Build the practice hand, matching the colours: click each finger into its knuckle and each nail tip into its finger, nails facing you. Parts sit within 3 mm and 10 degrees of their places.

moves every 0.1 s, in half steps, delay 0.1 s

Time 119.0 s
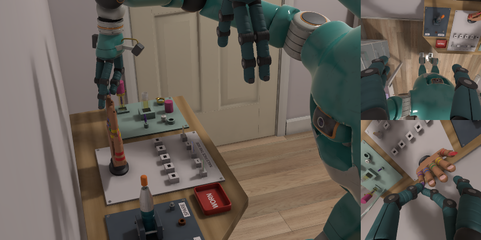C529 R452624510491600497464494407026t500497643i512574647m488507644e504584567 L519570422500600501474500597126t500575645i512426647m488426647e566547376

R498506500
R500506500
hold
hold
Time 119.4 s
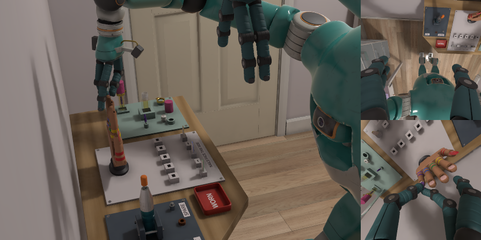C529 R452625510490599497464494407026t500497643i512574647m488507644e504584567 L519570422500600501474500597126t500575645i512426647m488426647e566547376

R500502500
hold
Rt500502499m500493498
R498504498t500502498m500489497
R498506496t500503497m500485495
R498510496500504500500m500483493
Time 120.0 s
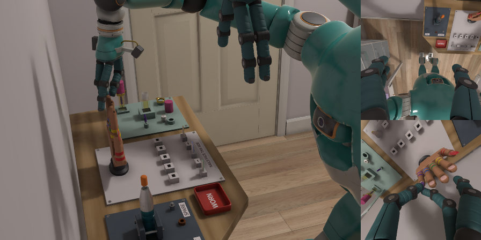C529 R452625510490599497464494407026t500496643i512574647m488506644e504584567 L519570422500600501474500597126t500575645i512426647m488426647e566547376

R498514498500508500500t500505497m500483491
R498516500500510498500t500507497m500484490
R498518500500508498500
R500512500500506500500
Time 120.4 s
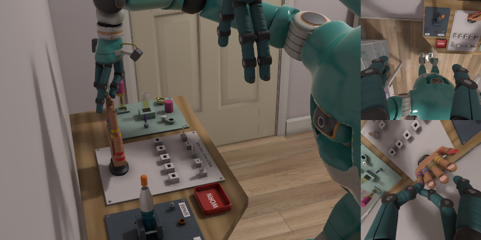C529 R451626510490599497459493409026t500494642i512574647m488502643e504585567 L519570422500600501474500597126t500575645i512426647m488426647e566547376

R500508500
R498502500m500502500
R498498500500500498500
Rm500502499
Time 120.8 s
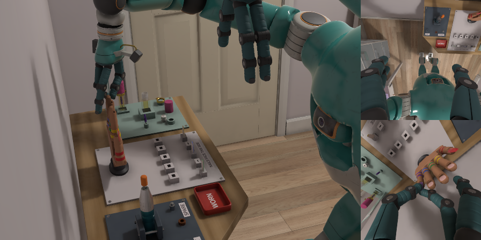C529 R451626509490599497457493410026t500495642i512574647m488503643e504585567 L519570422500600501474500597126t500575645i512426647m488426647e566547376

Rt500505498m500498498
Rm500494497
Rm500490497
Rt500490501i500497499m500510501
Rt500480501i500496499m500514500
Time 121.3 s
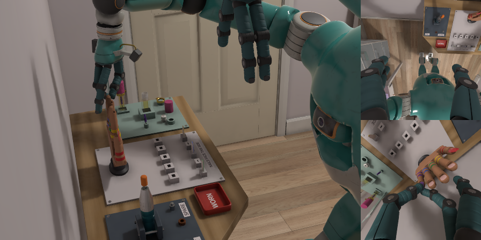C529 R451626510491600497457493410026t500496642i512574647m488505644e504585567 L519570422500600501474500597126t500575645i512426647m488426647e566547376

Rt500482500i500495500m500511498
Rt500484501i500492500m500513500
Rt500497502i500491501m500504503
Rt500502502i500491500m500501503
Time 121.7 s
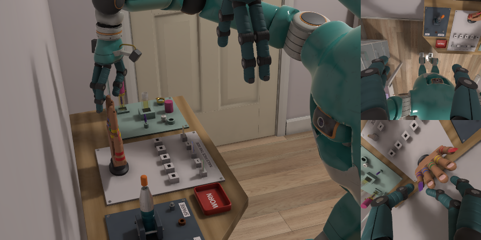C529 R451626509490600497457493410049t500476643i512566647m488519643e503585567 L519570422500600501474500597126t500575645i512426647m488426647e566547376

Rt500505502i500494500m500497503
hold
hold
Rt500501500
hold
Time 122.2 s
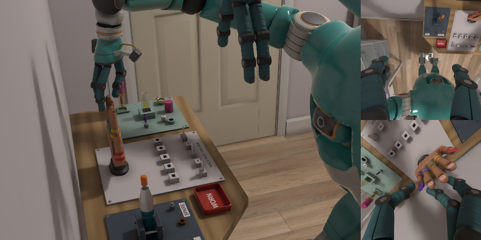C529 R451626509490600497457493410040t500481646i512558647m488518647e503585567 L519570422500600501474500597126t500575645i512426647m488426647e566547376

hold
R500484500e504484498
R500466500e503480494
R502448502
R504440502
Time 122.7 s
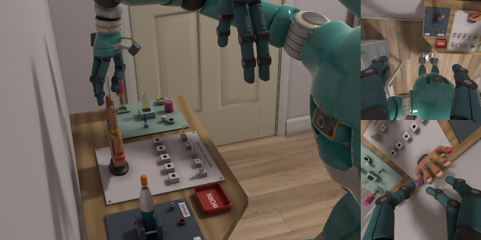C529 R451621509490600497457493410040t500481645i512558647m488518647e504582566 L519570422500600501474500597126t500575645i512426647m488426647e566547376

R515454507
R527482516502500498500
R544516526
R557546531502500496500
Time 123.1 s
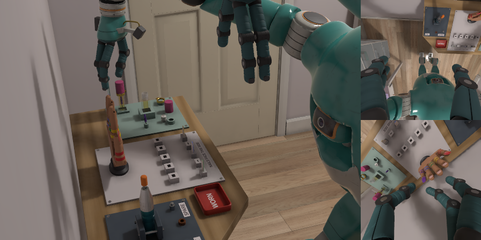C529 R456614512491600498457494410040t500481645i512558647m488518647e505579567 L519570422500600501474499597126t500575645i512426647m488426647e566547376

R561564533502498496500
R561570533502498496500e533516559
R561572533501498494500e535514555
R563572533e537512551
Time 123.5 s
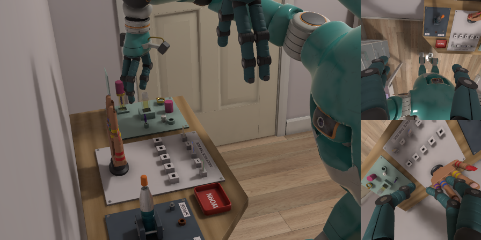C529 R470628519493600499458496409040t500481645i512558647m488518647e512583580 L519570422500600501474499597126t500575645i512426647m488426647e566547376

R563572533499500494500
R561572533501500494500
R561572533
R559570531502498496500
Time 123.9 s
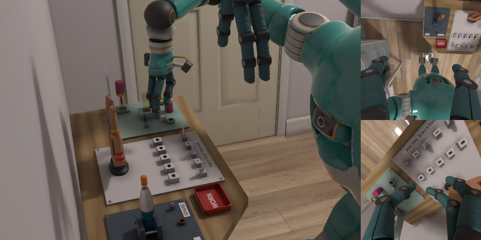C529 R483644526497600500458499409040t500481645i512558647m488518647e520586590 L519570422500600501474499597126t500575645i512426647m488426647e566547376

R553564527501498494500
R542558522
R527548514
R513538507
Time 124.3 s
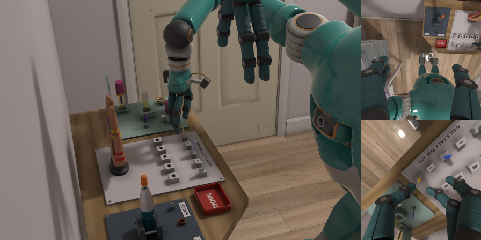C529 R494658531499600501459500409040t500481645i512558647m488518647e527588596 L519570422500600501474499597126t500575645i512426647m488426647e566547376

R504528504
R500518500
R500510500
hold
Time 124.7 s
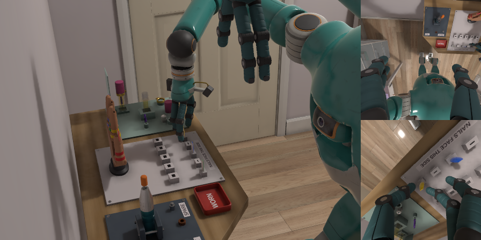C529 R495663532499600501459501409040t500481645i512558647m488518647e527590597 L519570422500600501474500597126t500575645i512426647m488426647e566547376

R500500500
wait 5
Rt500503500m500496499
hold
Rt500503500m500496499
Rt500504500m500497499
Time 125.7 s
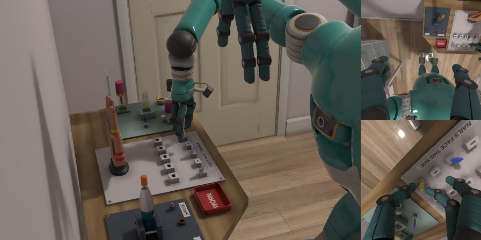C529 R495664532499600501459500409035t500483645i512558647m488514646e527590597 L519570422500600501474500597126t500575645i512426647m488426647e566547376

Rt500504499m500497499
Rt500504499m500497499
Rt500504499m500497500
Rt500504500m500497500
Rt500504500m500497500
Rt500504499m500497499
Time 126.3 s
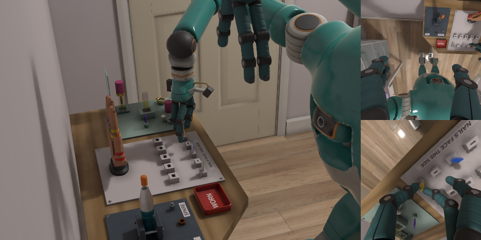C529 R495664532499600501459500409028t500489644i512558647m488511645e527590597 L519570422500600501474500597126t500575645i512426647m488426647e566547376

Rt500505499m500496499
Rt500505498
Rt500505499m500497499
Rt500505498m500496499
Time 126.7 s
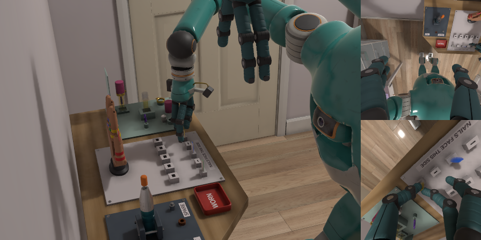C529 R495664532499600501459500409021t500494644i512558647m488507645e527590597 L519570422500600501474500597126t500575645i512426647m488426647e566547376

Rt500505498m500496498
Rt500505498
Rt500505498
Rt500505497
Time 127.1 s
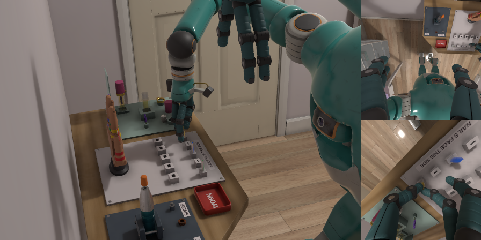C529 R495664532499600501459500409019t500496643i512558647m488507645e527590597 L519570422500600501474500597126t500575645i512426647m488426647e566547376

hold
hold
R500486498
R496472496
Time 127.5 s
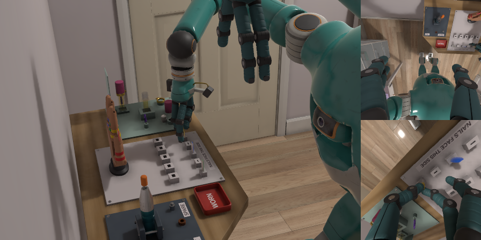C529 R495664532499600501459500409018t500498642i512558647m488508645e527590597 L519570422500600501474500597126t500575645i512426647m488426647e566547376

R482454483
R469440467498498502500
R458432452e463486465
R451432446498498504500
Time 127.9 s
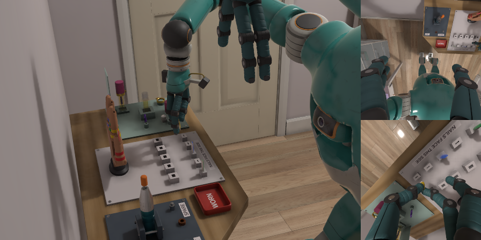C529 R491654528499600500460499409018t500498642i512558647m488508644e524589595 L519570422500600501474500597126t500575645i512426647m488426647e566547376

R449430442
R451434444500496504500
R449432442498496504500
R447432443498498504500
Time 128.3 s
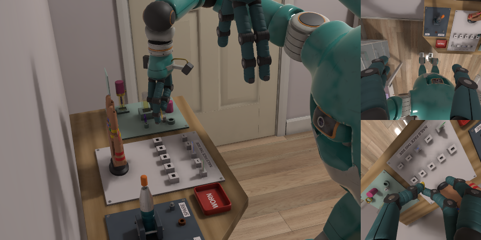C529 R480639516496600499461498408018t500498642i512558647m488508644e514586584 L519570422500600501474500597126t500575645i512426647m488426647e566547376

R449432442499498506500
R449432442499498506500e470474432
R451436446498498504500
R453442450498498504500
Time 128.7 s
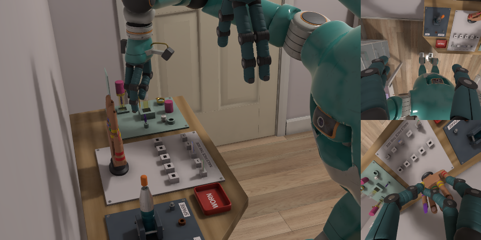C529 R469623503493600498463495407018t500498642i512558647m488508644e506582569 L519570422500600501474500597126t500575645i512426647m488426647e566547376

R462458457498498504500
R473474468
R484500483
R493520495
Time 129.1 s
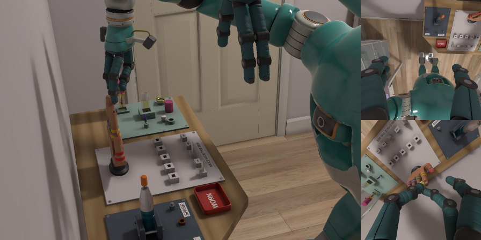C529 R460614494492600497464494407018t500498642i512558647m488508644e502578557 L519570422500600501474500597126t500575645i512426647m488426647e566547376

R498524500
R500518500
R500512500
R500506500
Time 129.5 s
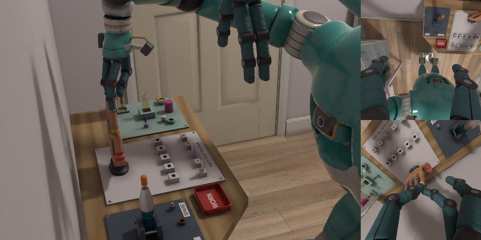C529 R459618493491600497464494407018t500498642i512558647m488508644e501580557 L519570422500600501474500597126t500575645i512426647m488426647e566547376

hold
hold
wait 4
R496502500499498506500
R492502501495498512500
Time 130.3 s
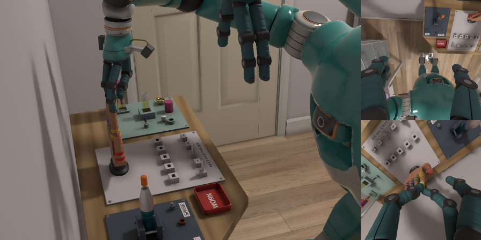C529 R459618493491600497464494407018t500498642i512558647m488508644e501580557 L519570422500600501474500597126t500575645i512426647m488426647e566547376

R490502499
R490502499
R492506499
R496508498
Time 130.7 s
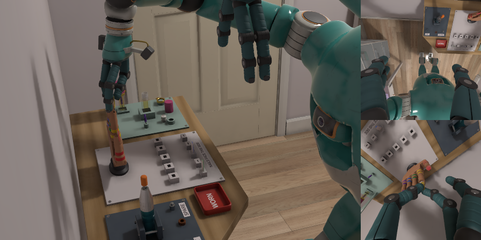C529 R457619493485599494466490407018t500498642i512558647m488508644e501581559 L519570422500600501474500597126t500575645i512426647m488426647e566547376

R500508500
R500506500
hold
hold
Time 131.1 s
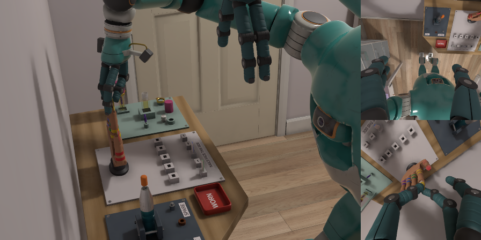C529 R457620493486599494466490407018t500498642i512558647m488508644e501582559 L519570422500600501474500597126t500575645i512426647m488426647e566547376

R500502500
hold
Rt500500499m500492498
R498502498m500488496
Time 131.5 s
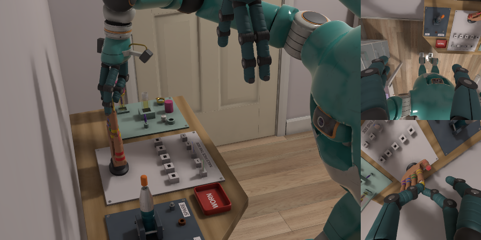C529 R457620493486599494466490407018t500498642i512558647m488508644e501582559 L519570422500600501474500597126t500575645i512426647m488426647e566547376

R498504496m500484494
R498510496t500502500m500482492
R498514498t500504500m500482491
R498516500t500506500m500483491
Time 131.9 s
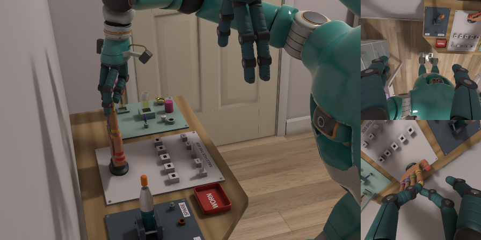C529 R456621492485599494466490407019t500494643i512558647m488503644e501582558 L519570422500600501474500597126t500575645i512426647m488426647e566547376

R498518500
R498512500e502496502
R498510500
R498506500t500506495m500501498
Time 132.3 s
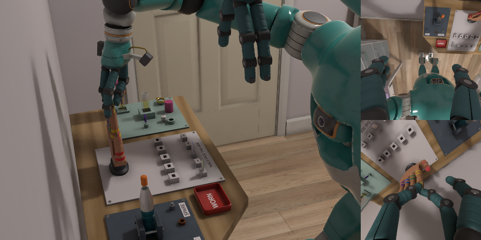C529 R456622492485599494466489407018t500495644i512558647m488502644e501582558 L519570422500600501474500597126t500575645i512426647m488426647e566547376

R498502500t500509493m500502497
R498500500t500510491m500502497
Rt500509492m500497495
Rt500508495m500493496
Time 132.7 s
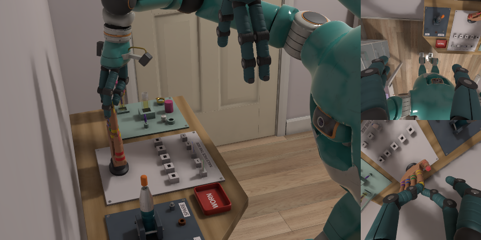C529 R456622492486599495466490407017t500498641i512558647m488507643e501581558 L519570422500600501474500597126t500575645i512426647m488426647e566547376

Rt500506498m500488496
Rt500491501m500509501
Rt500482500m500513500
Rt500486497m500511498
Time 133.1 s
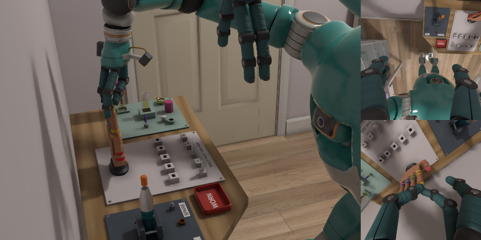C529 R456622492486599495466490407018t500497641i512558647m488507643e501581558 L519570422500600501474500597126t500575645i512426647m488426647e566547376

Rt500485499m500513499
Rt500495504m500505503
Rt500499506m500501504
Rt500502505m500497504
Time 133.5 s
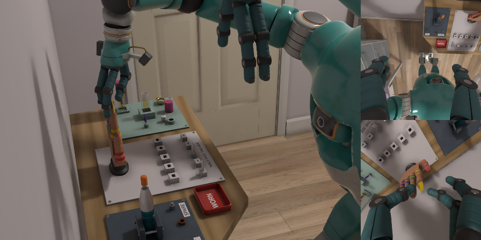C529 R456622492486599494466490407043t500480640i512558647m488521642e501581558 L519570422500600501474500597126t500575645i512426647m488426647e566547376

hold
hold
Rt500500501
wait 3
R500486500
